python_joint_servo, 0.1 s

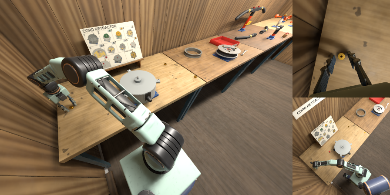R joints -21 58 22 60 -23 58 13, 617 353 876, 12 6 -99, 50 -87 1, 48. Torso joints 330. Base. Camera -15 95 1461, 54 -34 -77, -52 -85 0
arm.servo_j([-0.360, 1.008, 0.385, 1.052, -0.401, 1.009, 0.225])
arm.gripper.move(0.048)
torso.move(0.330)
base.move(0.000, 0.000, 0.000)

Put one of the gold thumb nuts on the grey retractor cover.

arm.gripper.move(0.015)
